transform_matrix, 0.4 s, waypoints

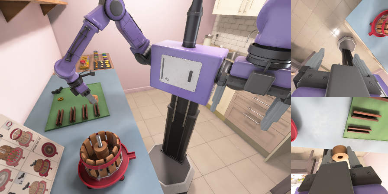R 397 -370 1047, -36 8 -93, -22 -98 0, 48. L 389 260 1267, 0 0 -100, 0 -100 0, 94. Base. Camera 710 216 1468, -68 -48 -56, -59 81 2
right matrix: 0.905 -0.220 -0.365 0.397 -0.205 -0.975 0.080 -0.370 -0.374 0.002 -0.928 1.047; gripper: 0.048
left matrix: 1.000 0.002 0.001 0.389 0.002 -1.000 0.001 0.260 0.001 -0.001 -1.000 1.267; gripper: 0.094
base: 0.000 0.000 0.000

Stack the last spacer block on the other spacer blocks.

right matrix: 0.866 -0.356 -0.352 0.482 -0.330 -0.934 0.134 -0.233 -0.376 0.000 -0.927 1.091; gripper: 0.038
left matrix: 1.000 0.002 0.001 0.389 0.002 -1.000 0.000 0.260 0.001 0.000 -1.000 1.267
